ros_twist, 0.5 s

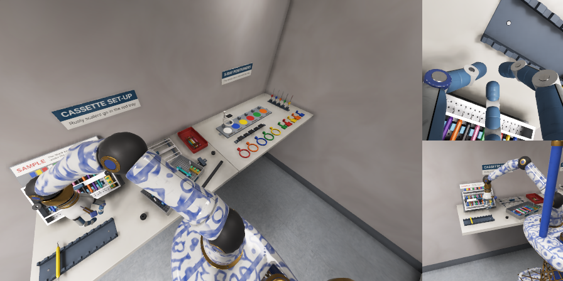R 468 351 91, 0 0 -100, 3 100 0, 18, tips 0 -17 147, 15 9 146, -15 9 146. Base. Camera 3 99 733, 55 -45 -71, -64 -77 0

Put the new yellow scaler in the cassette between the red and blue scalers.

twist: {linear: {x: -0.071, y: 0.248, z: 0.000}, angular: {x: 0.00, y: 0.00, z: 0.00}}
gripper: {position: 0.018}
thumb: {thumb_x: 0.000, thumb_y: 0.000, thumb_z: 0.000}
index: {index_x: 0.000, index_y: 0.000, index_z: 0.000}
middle: {middle_x: 0.000, middle_y: 0.000, middle_z: 0.000}
cmd_vel: {linear: {x: 0.000, y: 0.000}, angular: {z: 0.000}}
